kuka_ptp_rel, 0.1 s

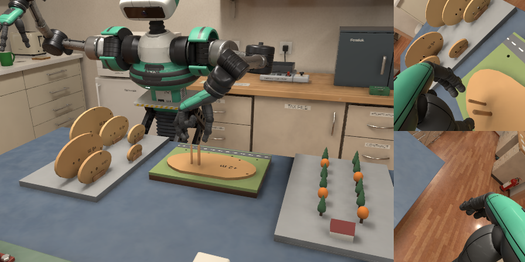R joints 117 86 -64 110 -89 97 -156, 431 -392 323, 0 -1 -100, 100 0 0, 96, tips 15 -12 123, 21 106 124, 4 106 125, -13 107 122, -28 104 102. L joints 101 59 -83 65 -57 87 92, 569 356 118, 13 1 -99, 4 100 2, 42, tips 15 -19 124, 23 -76 125, 6 -75 125, -10 -40 66, -21 -39 60. Torso joints 201. Base. Camera 1371 673 453, -87 -34 -35, -36 93 -2

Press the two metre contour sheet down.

L: PTP_REL {A1 -0.96, A2 0.12, A3 -0.27, A4 0.48, A5 -0.29, A6 -1.45, A7 -0.03}
L: GRIP(41.8)
